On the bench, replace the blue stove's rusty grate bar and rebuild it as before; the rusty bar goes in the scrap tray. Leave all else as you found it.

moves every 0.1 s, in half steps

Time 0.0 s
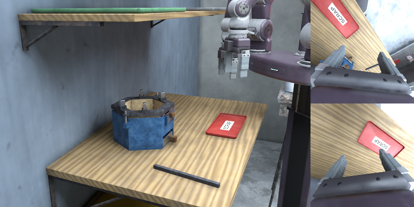C517 R583579612500600500529500404094e605457626 L573561535500600500530500405094e622455545

R502498501500500500460 L502498501500500500460
R500492494499498502460 L502492506499498502460
R495484483495496505472 L499480513497496505466
R489468468492492510500 L498466523492492510500
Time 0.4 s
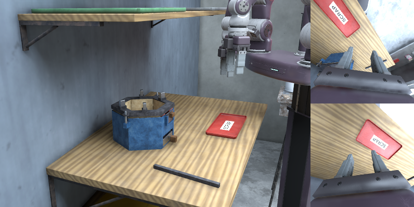C517 R582578610498600498530499405052e606456627 L572559536498600499531500405052e624455546

R484450455490486517500 L494450533490486517500
R479432444487482522500 L493442537487482522500
R477420438484480525500 L492442533484482525500
R479420437484480525500 L490450523484482525500
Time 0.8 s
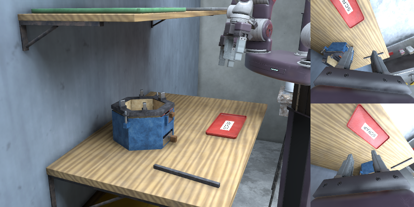C517 R578564599484598489542497409052e617452633 L571548543484598488542496409052e636451551

R488432447485482522500 L491460515487482522500
R494452462488486518500 L493470506490484517500
R498472478490490511500 L494480502493490512500
R501488489493494506500e506496509 L498488499496494507500
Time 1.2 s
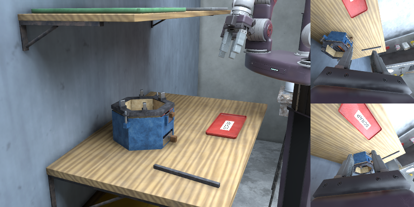C517 R576554591473594478552495415052e625450640 L569541545473594478552495415052e642449552

R501496498e501496502
Re498498501
hold
hold
B500502498
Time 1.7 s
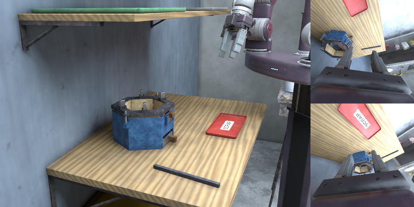C517 R576553591472593477553495415052e625450640 L569541545472593477554495416052e642449552

B501509492
B502518484
B503527475
B504535468
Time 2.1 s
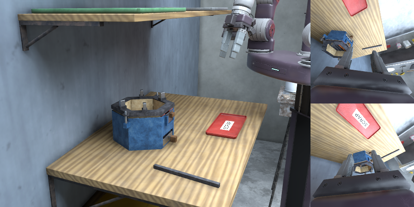C517 R577553588471593477549494413052e628450634 L568540543471593478550495413052e642449546

B505543461
B506550454
B508556448
B509561444
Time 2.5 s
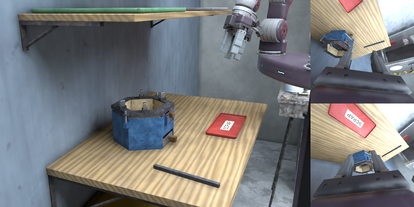C517 R579553579469593481539494408052e636450617 L565540535469593481540495409052e638449528

B509565440
B510569436
L499500496 B511570435
B511571435
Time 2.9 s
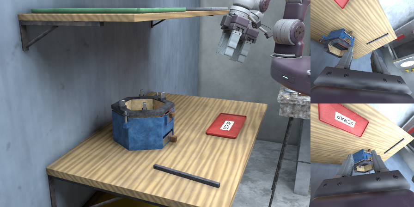C517 R580553565466593487522494403052e643450592 L558540524466593487523495403052e628449503

B510571435
B510570436
B510567438
B509563441
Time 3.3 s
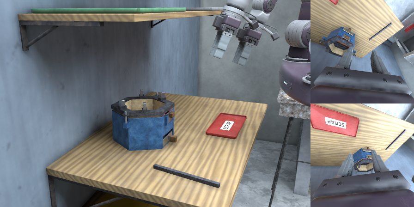C517 R578553547464593495501495400052e645450564 L548541512464593495502495400052e614449480

L499500502 B508557447
B507552453
B506545459
B505538465
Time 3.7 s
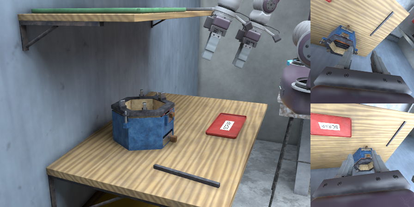C517 R574553537464593499488495401052e643450544 L540541506464593500489495401052e600449465

B503530472
B502521480
B501512489
hold
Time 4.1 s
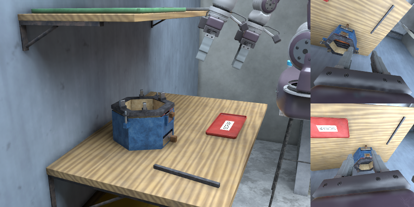C517 R571553532464593502480495402052e641450535 L535541504464593502481495402052e593449459

hold
hold
hold
hold
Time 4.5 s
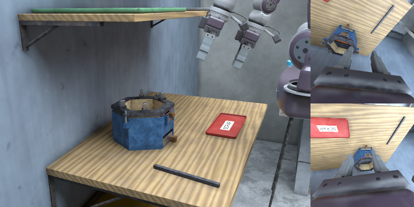C517 R572553533464593502480494402052e641450535 L536541505464593502481495402052e593449459

hold
hold
hold
hold
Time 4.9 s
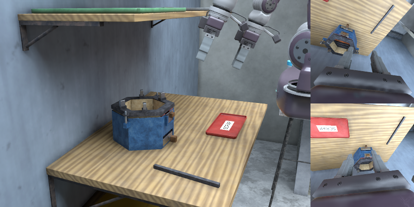C517 R572553532464593502480495402052e641450535 L535541504464593502481495402052e593449459

R502500499 L502500499
R500508500e500508500 L500508500e500508500
R500520500e500520500 L500520500e500520500
R500530500e502534499 L500530500e500534500
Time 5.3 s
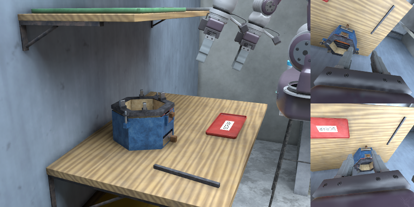C517 R572555532464593502480495402052e641452535 L535543504464593502481495402052e593451459

R502540499e500540500 L500540500e500540500
R502550499e494544500 L502550499e497544503
R500554500e489544499 L502554499e497544505
R499546498e496544499 L500546500e498544501
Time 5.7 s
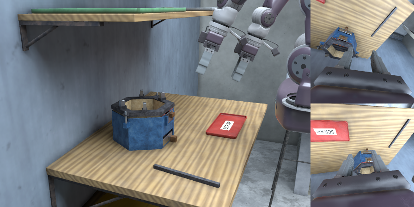C517 R572566533464593502481495402052e639461535 L535553504464593502481495402052e593460460

R499540498e502544499 L499540498e501544498
R502542499e502544499 L501542498e500544500
R502540499e502542499 L502540499e500542500
R502540499e500542500 L502542499e500542500
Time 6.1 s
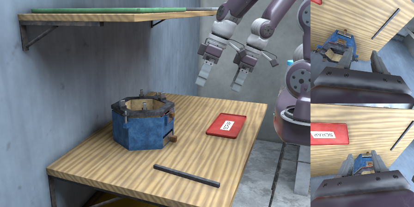C517 R572575532464593502480495402052e639470535 L535562504464593502481495402052e593469460

R500538500e502542499 L500538500e501542498
R500544500e500544500 L500542500e500544500
R500544500e500544500 L500542500e500544500
R500540500e502544499 L502542499e500544500
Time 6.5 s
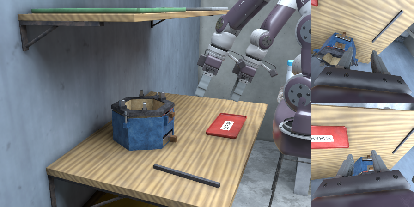C517 R572583532464593502480495402052e639479535 L535570504464593502481495402052e593478460

R502540499e502542499 L502540499e502544499
R501544498e500544500 L502542499e500544500
R499542498e500544500 L500542500e500542500
R500540500e502542499 L500542500e500542500
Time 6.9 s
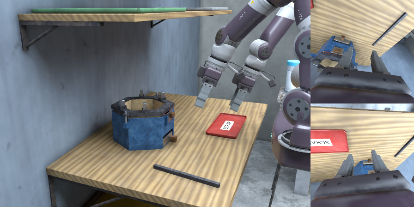C517 R572593532464593502480495402052e639488535 L535581504464593502481495402052e593487460

R500534500e506540500 L500536500e501542498
R502526499e511538501 L500526500e505538495
R502514499e509524502 L502512499e505522495
hold
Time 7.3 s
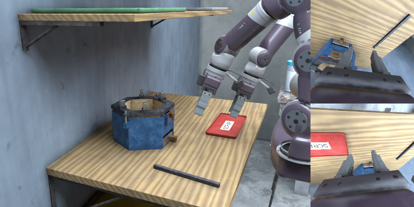C517 R572599532464593502480494402052e641496535 L535586504464593502481495402052e594495459

R500500500
hold
hold
hold
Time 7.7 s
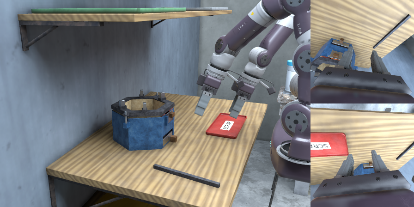C517 R572599532464593502480495402052e641496535 L535586504464593502481495402052e594495459

R487494505
R471488514501498502500
R450480523502496506500
R431472535502494508500
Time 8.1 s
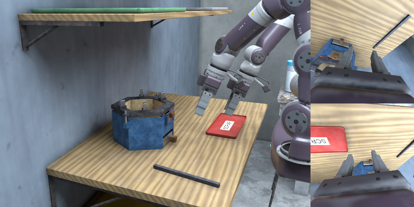C517 R567597534463593502481495402052e638496535 L535586504464593502481495402052e594495459

R414466543503492510500
R407464547501492512500 L496500501
R402462551502490516500 L486498508501498504500
R402464553505490517500 L472494518502494508500
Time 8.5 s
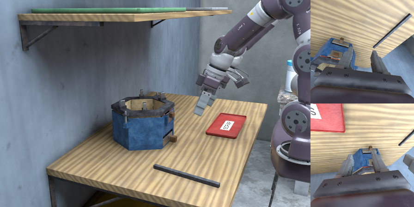C517 R547589545455589500489494401052e628496537 L534586505463593502482495402052e593495460

R400464553505490517500 L450488532502488516500
R400464553505488517500 L429482546504484522500
R400464553505488517500 L413480556505482528500
R402466553503488518500 L406478560506480530500
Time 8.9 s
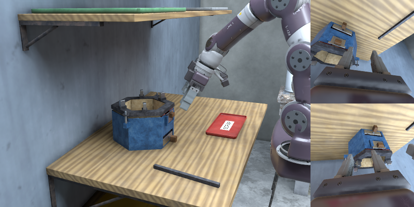C517 R528583555447585499497496400052e616500542 L523584512453588500491495400052e586497468

R402468553503488518500 L408478559506480530500
R404472552505490517500 L418478551505482528500
R409484549504492515500 L439482537504486522500
R421496544504492514500 L461486525504490515500
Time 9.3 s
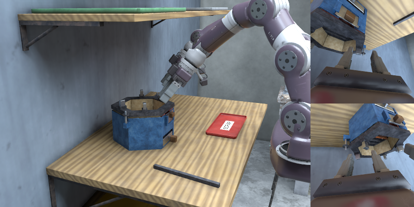C517 R505577568437578495506499400052e603507549 L503580524436577494507498400052e578503479

R442504532503494510500 L483492513503496510500
R462504520502496508500
R482502509 L501496498
hold
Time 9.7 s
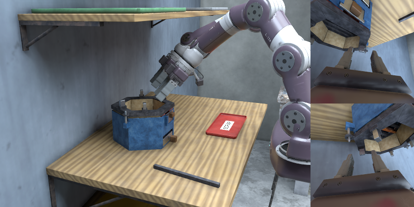C517 R496579573434575494510500400052e596512553 L500579526433574493509499400052e577504481

hold
hold
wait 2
R503496497
L503498497
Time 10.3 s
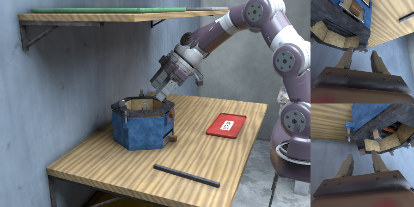C517 R496579573434575494509500400052e596512553 L500579526433574494509499400052e577504481

hold
R501498498
hold
R499500498 L499500498
R493506498 L493506498
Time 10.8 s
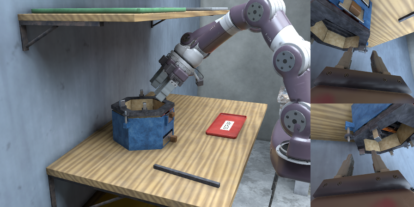C517 R496579573434575494509501400052e596512553 L500579526433574494509499400052e577504481

R485516500 L484514496502498499500
R475526500498502501500 L474524495
R469534500 L465530495500498500500
R467534498 L465532495
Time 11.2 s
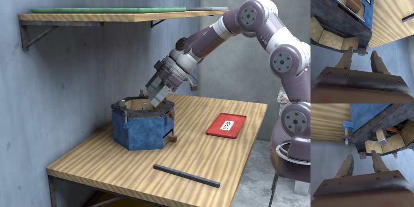C517 R490585573434575494509499400052e591517554 L494585525434575493511500401052e573507483

R468534496501500502500 L470532496
R472530495 L474530495
R476526496 L476526496
R482520496 L482520496
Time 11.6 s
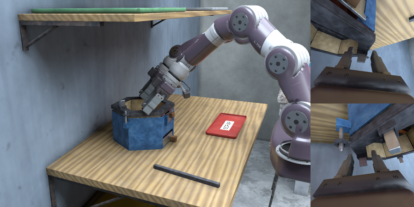C517 R485591573433574494509500400052e585523555 L488591524434575493511500401052e568511486

R489512497 L491514498
R498504499 L498504499
R502498499 L499500498
hold
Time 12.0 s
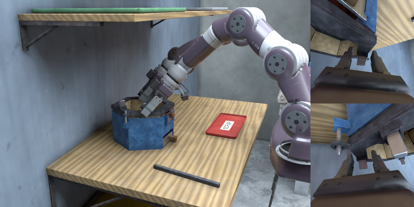C517 R483593573433574494509500400052e583525555 L487593524434575493510500401052e567512486

R502498499500500500460 L502498499500500500460
R502500499500500500460 L502498499500500500460
R502498499500500500463 L502498499500500500460
L501498498500500500490
R503498497 L503498497500500500490
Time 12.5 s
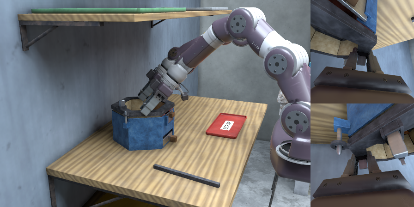C517 R483593573433574494509500400029e583525555 L487593524434575493510500401029e567512486

R509498496 L509498496501500502490
R516498492 L516496492
R522496490 L522496488
R529496486 L529496486
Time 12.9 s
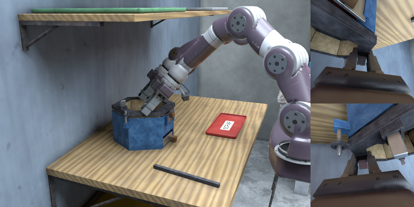C517 R483593572433574494509500400029e585523554 L487593524433574493510500401029e568511485

R544496480 L544496478
R557496473 L559496472
R566496468 L568496468
R567496470 L566496468
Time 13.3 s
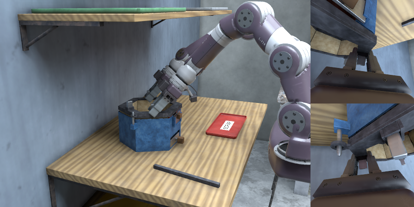C517 R490593569432573494509500400029e591518552 L494592521432573494510501400029e573508482

R565496471 L565496471
R563496473 L563496471
R559496474e532476487 L561496472
R554496476e527480491 L555496473
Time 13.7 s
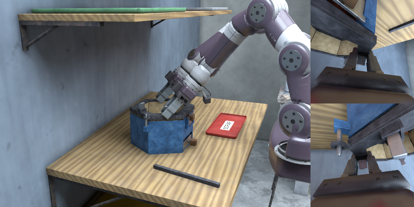C517 R503593563432573495508500400029e600512548 L507593515433574494510501400029e580504477

R542496481e517484493 L542496479
R530496488 L529496484499498498500
R517496493 L516496492
hold
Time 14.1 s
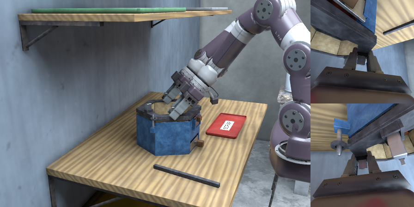C517 R508593561433574495508500400029e603510547 L512592513433574494510501400029e583503475

hold
R503484497 L505484497
R498470501 L500470500
R497452503 L497454503
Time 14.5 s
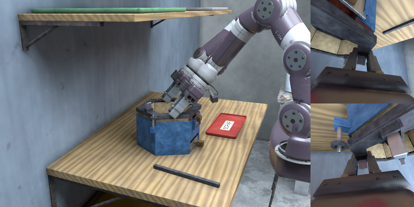C517 R508591561434575494509500400029e603509547 L512590513434575493510500400029e583502474

R497446511501502502500 L494448510
R504446532501504502500 L494448533501502502500
R513452559501508502500 L499452558500506500500
R526458584501512502500 L505462583500510500500
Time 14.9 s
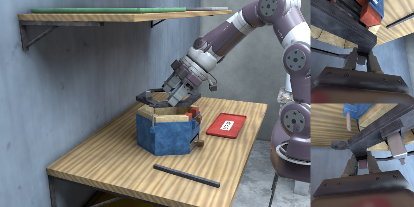C517 R509581567434575496506500400029e605506548 L511581519434575495507499400029e584501475

R534468599501514502500 L509472599502512501500
R540478603501516502500 L511482605502514501500
R542486603499516502500 L509490605502516501500
R542492603500518500500 L509494605502516501500
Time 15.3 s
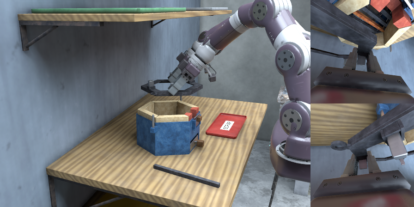C517 R516577589433574504495500400029e609505554 L513577541434575502496499400029e582504485

R543496602500518500500 L510496607502518501500
R545500602500520500500 L508502608503518503500
R547506599500520500500 L508508608503520503500
R545518592500520500500 L506518600503518503500
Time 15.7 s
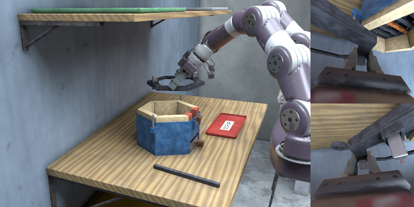C517 R525579612434574514480500402029e611507562 L515579564435575511482499402029e580513497

R541528584500518500500 L504530594503518503500
R537542571499516498500 L503542582503516503500
R533550562499514498500 L502550572505514503500
R529566554498512499500 L500564564503512503500
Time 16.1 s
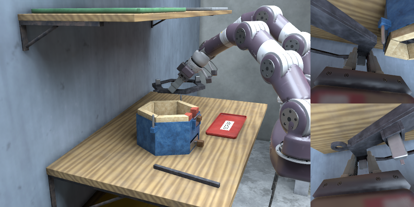C517 R532588628436574523468501405029e611512569 L516588582438576520469500405029e578525509

R526578551498512499500 L499576560503510503500
R522590546498510499500 L500590554503510503500
R520594538498508501500 L500594546505508503500
R517594526498506501500 L498594533503506503500
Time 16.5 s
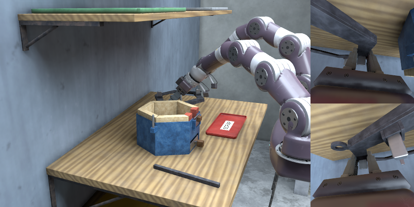C517 R536604638438574527461501408029e607523578 L516604594439575525462500407029e575541518

R515592517498504499500 L500590523
R510578506499502498500e485556529 L501578510502500501500
R508560498 L498560501
R507538494 L499536496
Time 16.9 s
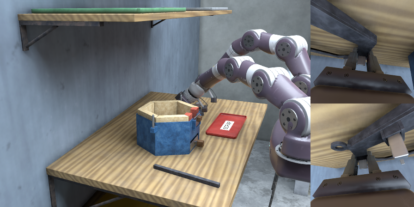C517 R537623643439574529458501409029e605535583 L516623599440576527459500409029e574554522

R506520492 L498518494
R506508492
hold
hold
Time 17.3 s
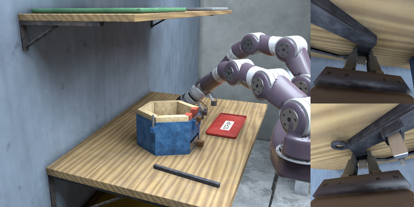C517 R538627643439574529457500410029e605538584 L516626599440575528458500409029e574556523

R503502495499498498523 L499502496502496499523
R504502493 L501496498
R510492489 L509486496
R517478487 L520474491
